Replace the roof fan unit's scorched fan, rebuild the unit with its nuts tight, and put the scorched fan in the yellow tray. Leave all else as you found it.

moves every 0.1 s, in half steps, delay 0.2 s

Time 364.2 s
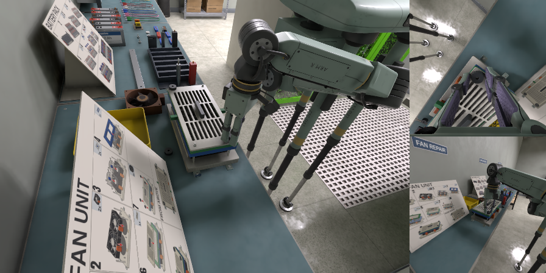C544 R530598355500600500463500407031e617560365

R500500500
hold
R500500500500510500480
R500500500500550500500e497512492
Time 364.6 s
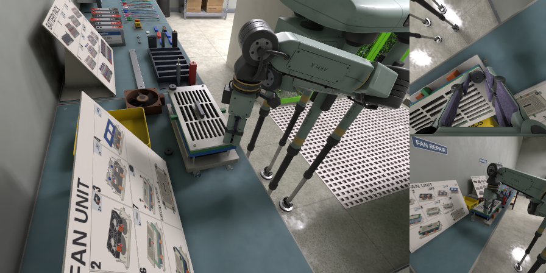C544 R530598355500600500478500403031e617560366

R500500500500596500500e497518491
R500500500500620500500
R499500498500626500500e497518491
R499500498500626500500e500498500
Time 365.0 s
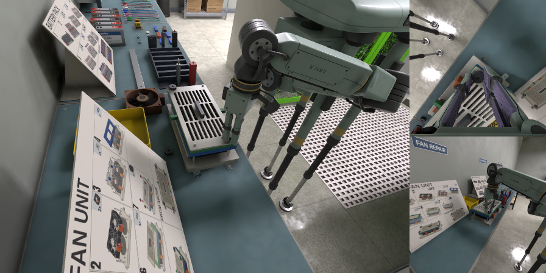C544 R530598355500600500430500429024e616564363

R497500497498624501500e499502498
R497500497500626500500e499502498
R497500497501628502500e501498502
R497500497499626503500e501498502
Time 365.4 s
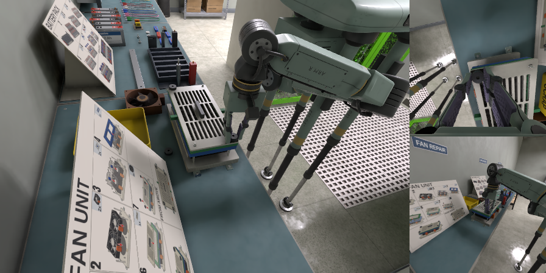C544 R531598355501600500400501498023e616564363

R495500497499626503500e500500500
R495500497499628503500e501496502
R493500498501628502500e497504497
R494500500501628502500e499504498
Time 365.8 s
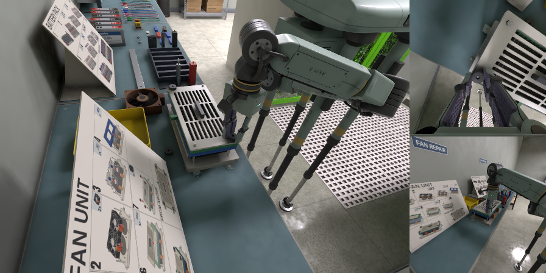C544 R531598355501600500444500583023e616564363

R494500500501626502500e500500500
R494500500501630502500e502502499
R494500500501626502500e500500500
R494500502501628502500e499504498
